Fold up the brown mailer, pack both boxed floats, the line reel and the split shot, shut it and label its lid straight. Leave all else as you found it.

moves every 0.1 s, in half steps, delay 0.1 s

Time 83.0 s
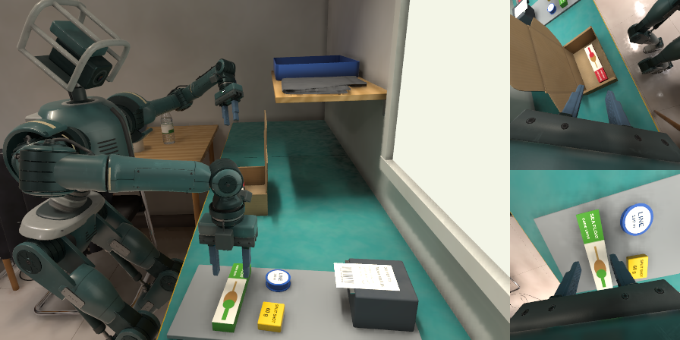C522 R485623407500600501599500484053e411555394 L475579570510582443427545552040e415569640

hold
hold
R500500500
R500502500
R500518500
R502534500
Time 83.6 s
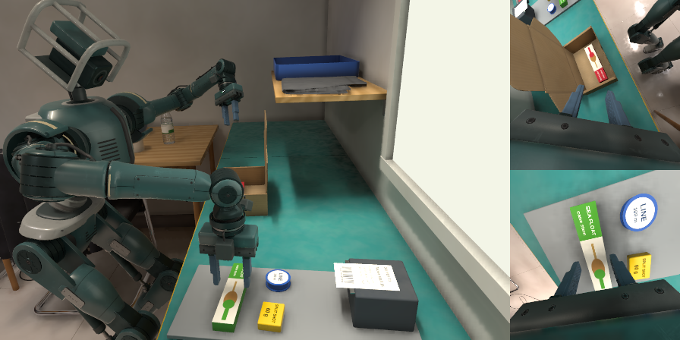C522 R485626405500600500599500484053e411557393 L475579570510582443427545552040e415569640

R502544500
R502540500
R502526500e507504505
hold
hold
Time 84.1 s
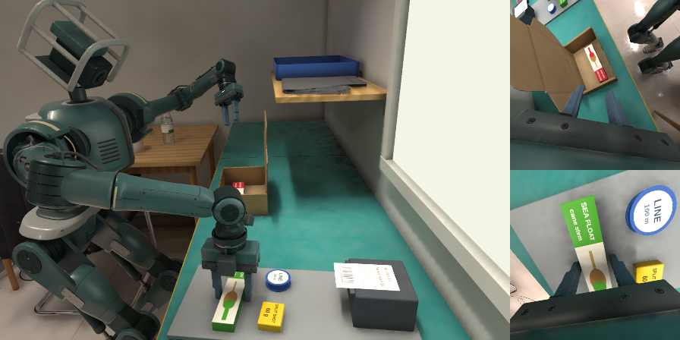C522 R485635405500600500599500484053e413560394 L475579570510582443427545552040e415569640

R498498500500500500497
hold
R500500500500500500497
hold
R500500500500500500497
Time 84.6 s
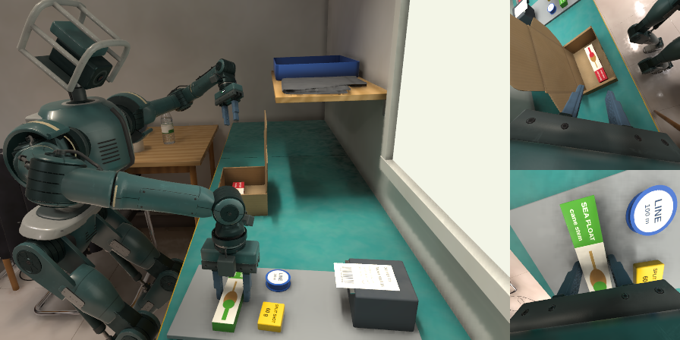C522 R485635405500600500599500484048e413560394 L475579570510582443427545552040e415569640

R500500500
R500500500500500500497
hold
R500500500500500500497
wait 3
R500478500500500500497
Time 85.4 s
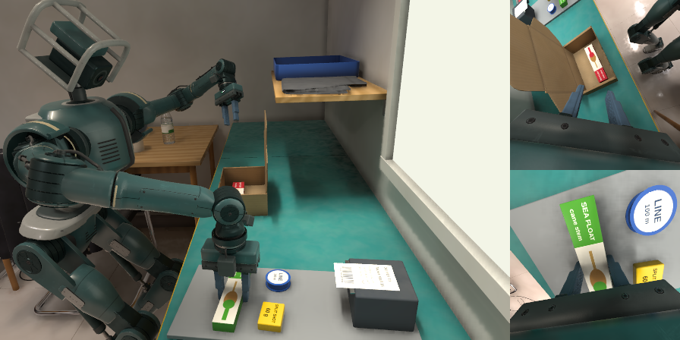C522 R485635405500600500599500484042e413560394 L475579570510582443427545552040e415569640

R501456504
R500442531502498500500
R498440560500496500500
R497454582500494500500
R495472595500494500500
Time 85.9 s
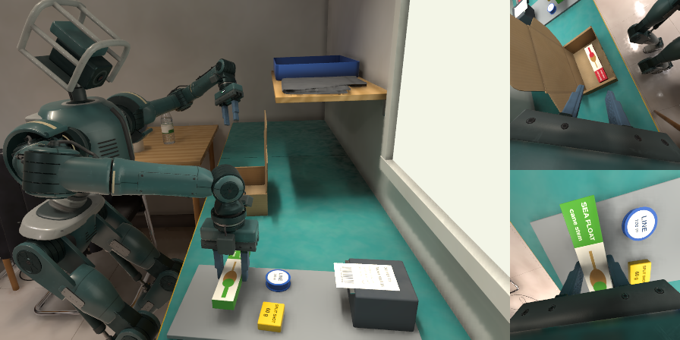C522 R485623412500600501599500485041e412555395 L475579570510582443427545552040e415569640

R494480599500496500500e522474526
R495480601500496500500
R497478603500494500500
R497480603
R495480603500496500500
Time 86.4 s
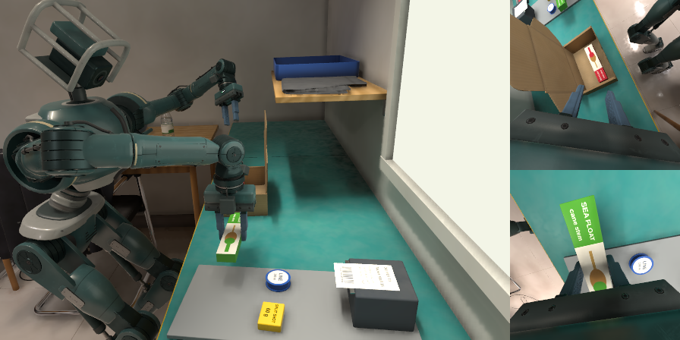C522 R484617439500600500600500490041e419549402 L475579570510582443427545552040e415569640

R495480601500494500500
R497480601502494500500e533480552
R497480601502494500500
R495486603
R495494601500496500500
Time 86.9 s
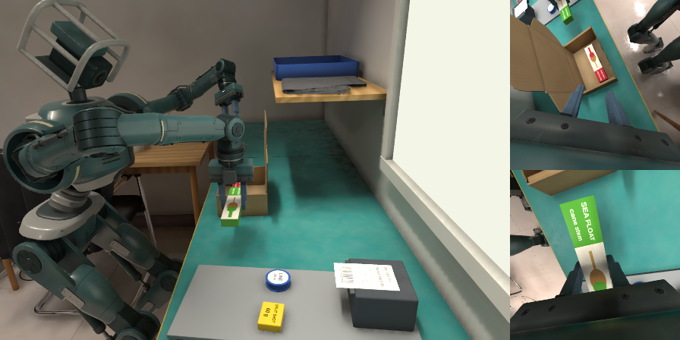C522 R482611467500600500600500495041e428544415 L475579570510582443427545552040e415569640

R497500603500496500500
R497504605500496500500
R499506602e527500578
R497508603502496500500e523502581
R497508603e519506582
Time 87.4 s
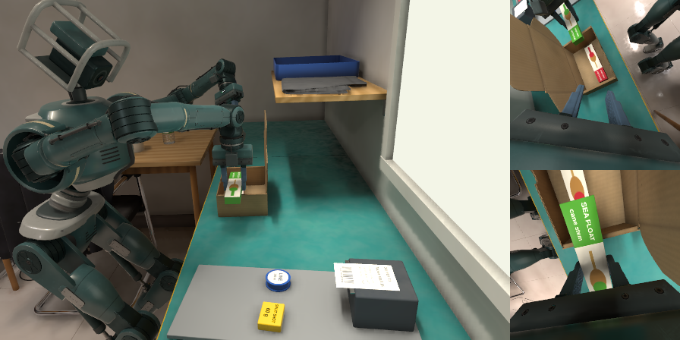C522 R481612496500600500600500498041e437543435 L475579570510582443427545552040e415569640

R497506601500496500500
R497506605
R499506600500496500500
R499506582
R498504558
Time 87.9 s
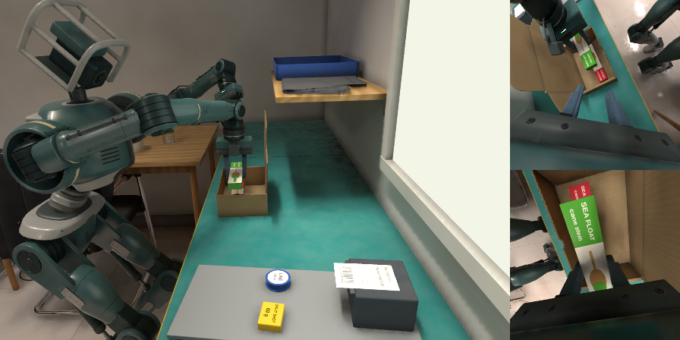C522 R480614524499600500600501502041e441547460 L475579570510582443427545552040e415569640

R500502529
hold
R500500500
hold
R502506500
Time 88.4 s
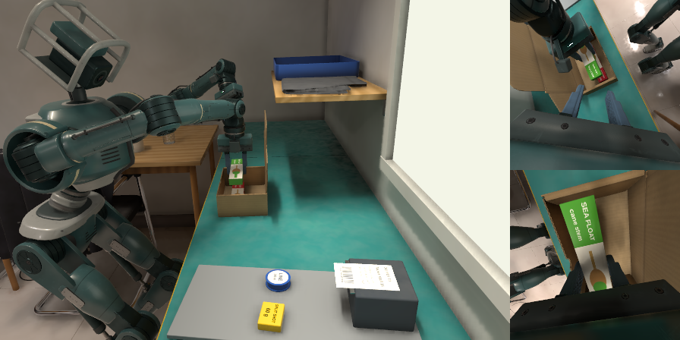C522 R480614532500600500600500502041e440549467 L475579570510582443427545552040e415569640

R501544496
R500582492
R501578494
R499554496500500500512
R500526500
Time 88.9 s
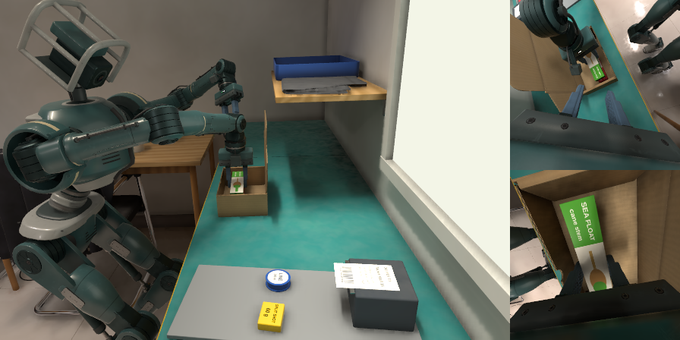C522 R480626531500600500600500502041e442555467 L475579570510582443427545552040e415569640

hold
R500500500
hold
hold
hold
R500478500
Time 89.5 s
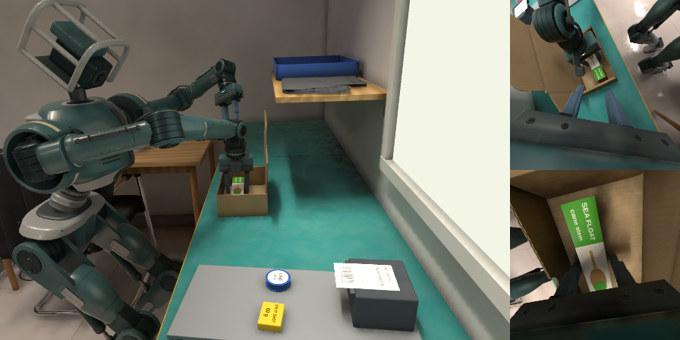C522 R480631530500600500600500502053e442557467 L475579570510582443427545552040e415569640

R500452498
R501428494500498500500
R501416484500494500500
R500436451500486498500e493454455
R503466418498478498503
